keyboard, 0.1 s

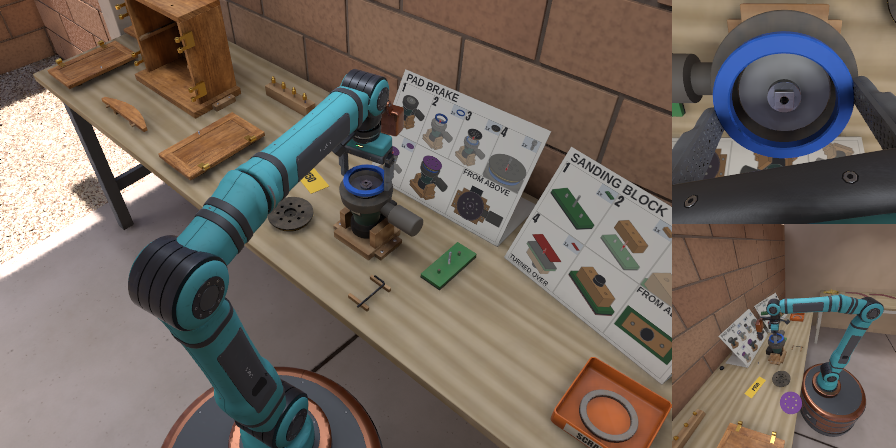R 21 888 1020, 0 100 0, -85 0 52, 102. Base. Camera 1084, -4 71 70, 100 5 0

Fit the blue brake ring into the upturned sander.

> f3 x10
